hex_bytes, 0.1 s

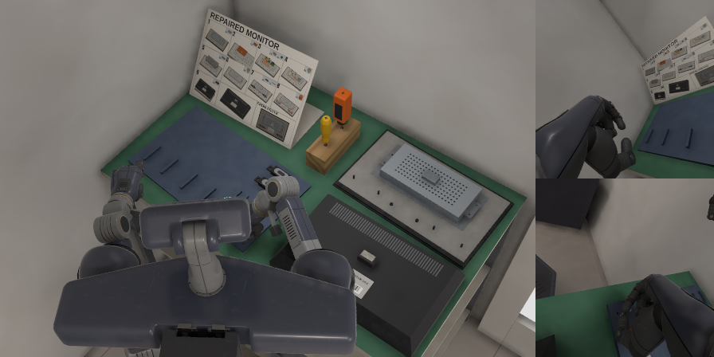R -139 1614 966, 0 100 0, -100 0 -9, 0, tips 17 34 107, 19 54 108, 7 44 68, -10 41 60, -21 40 55. L -406 1433 1047, 3 82 57, -4 57 -82, 6, tips 17 -32 107, 18 -62 108, 6 -43 74, -10 -40 66, -21 -39 59. Base. Camera 1643, -4 81 59, 100 5 0

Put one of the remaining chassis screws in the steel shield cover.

7F072F7918007FD8D9FFF800800800800800800800800800800800800800800800800800800800800800F0D800800800800800800800800800800800800800800800800800800
